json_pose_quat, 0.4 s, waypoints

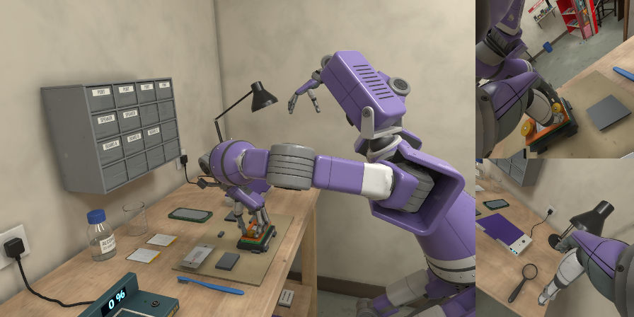R 377 -423 312, 0 0 -100, 100 0 0, 96, tips 15 -12 123, 21 106 124, 4 106 125, -13 107 122. L 473 218 64, 0 0 -100, 99 -12 0, 23, tips 17 -28 125, 24 -66 125, 6 -66 125, -10 -43 56. Base. Camera 248 986 497, 30 -92 -26, -96 -29 -8
{"right": {"position": [0.377, -0.423, 0.312], "rotation": [0.000, -0.707, -0.707, 0.000], "gripper": 0.096, "thumb": [0.015, -0.012, 0.123], "index": [0.021, 0.106, 0.124], "middle": [0.004, 0.106, 0.125], "ring": [-0.013, 0.107, 0.122]}, "left": {"position": [0.473, 0.218, 0.064], "rotation": [0.001, -0.750, -0.662, 0.000], "gripper": 0.023, "thumb": [0.017, -0.028, 0.125], "index": [0.024, -0.066, 0.125], "middle": [0.006, -0.066, 0.125], "ring": [-0.010, -0.043, 0.056]}, "base": [0.000, 0.000, 0.000]}

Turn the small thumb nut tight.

{"right": {"position": [0.377, -0.423, 0.313]}, "left": {"position": [0.474, 0.218, 0.065], "rotation": [0.001, -0.380, -0.925, -0.001], "gripper": 0.030, "thumb": [0.016, -0.024, 0.125], "index": [0.024, -0.069, 0.125], "middle": [0.006, -0.069, 0.125], "ring": [-0.010, -0.042, 0.061]}}
